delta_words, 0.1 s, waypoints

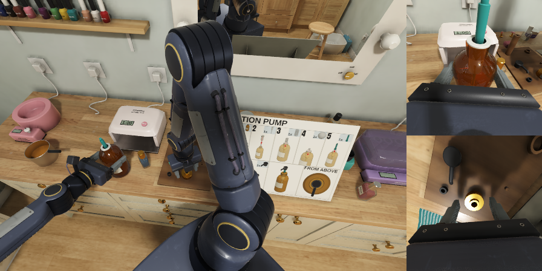R -64 709 363, 0 100 0, 91 0 41, 64. L -337 646 397, 37 34 87, 92 0 -39, 78. Base. Head -42 53. Camera 749, 0 80 60, 100 0 0

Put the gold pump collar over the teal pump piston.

R down 16 tipaway 0 L right 0 tipaway 0 close 6 B500500500 E503499
